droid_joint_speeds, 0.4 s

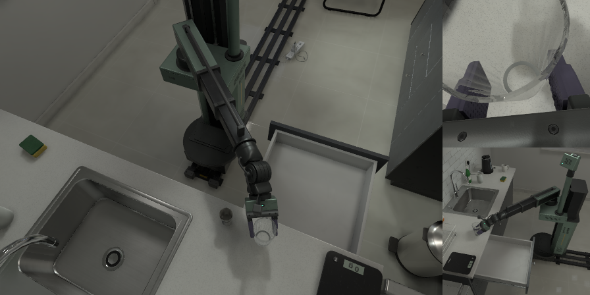R joints -46 145 145 -26 -36 -148, 668 568 1010, 75 40 -53, 46 -89 -2, 61. Torso joints 638. Camera 882 586 1872, -44 -26 -86, -41 91 -7

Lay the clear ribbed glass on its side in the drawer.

[-0.07, -0.051, -0.051, -0.10, -0.12, 0.64, 0.46, -0.003]
